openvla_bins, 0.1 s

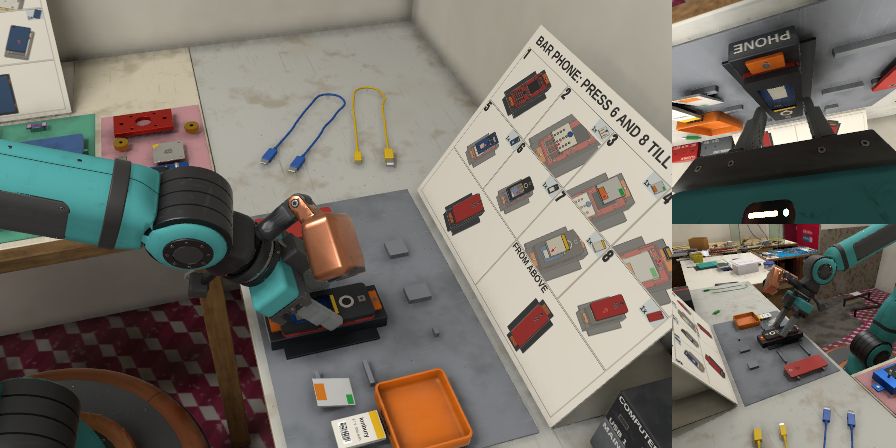R -14 96 777, 59 45 67, -27 -67 69, 51. Camera 649, 1 -72 -69

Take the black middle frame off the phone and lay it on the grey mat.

128 125 126 128 128 128 95
